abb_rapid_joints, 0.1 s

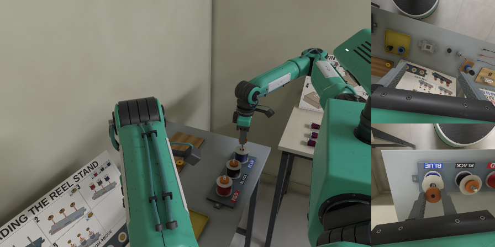R joints 98 76 -100 135 -91 86 -125, 395 -326 929, 1 0 -100, -8 100 0, 32. L joints 137 57 -110 114 120 -99 55, 464 285 1168, 0 0 -100, 0 100 0, 110. Torso joints 586. Base. Camera 228 643 1644, 33 -77 -55, -93 -37 -3
T_ROB_R: MoveAbsJ [98.2,76.1,-100.4,135.5,-90.7,86.5,-125.5], vmax, fine, tool0;
T_ROB_R: g_MoveTo 31.7;
T_ROB_L: MoveAbsJ [136.5,56.6,-109.8,113.5,120.4,-98.6,54.9], vmax, fine, tool0;
T_ROB_L: g_MoveTo 110.0;
Set_torso [586.0];
Set_base [0.0,0.0,0.0];

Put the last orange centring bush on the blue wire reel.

T_ROB_R: MoveAbsJ [97.8,76.0,-100.6,135.5,-91.1,86.2,-125.5], vmax, fine, tool0;
T_ROB_R: g_MoveTo 19.8;
